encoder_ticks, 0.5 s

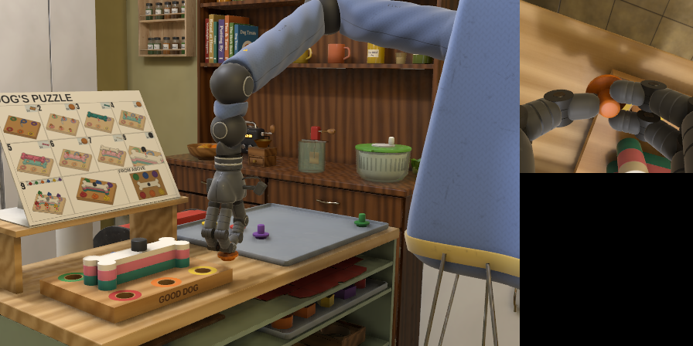R joints 105 14 -116 114 -64 4 85, 621 45 953, 0 -1 -100, -22 98 -1, 7, tips 0 -17 158, 15 12 160, -15 13 160. Torso joints 767. Base. Camera -245 1116 1338, 58 -80 -15, -81 -59 1
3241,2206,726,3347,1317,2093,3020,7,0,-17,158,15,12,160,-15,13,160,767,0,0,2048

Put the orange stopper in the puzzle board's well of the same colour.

3227,2073,758,3212,1305,2142,3033,0,0,-11,155,15,7,157,-15,7,156,767,0,0,2048
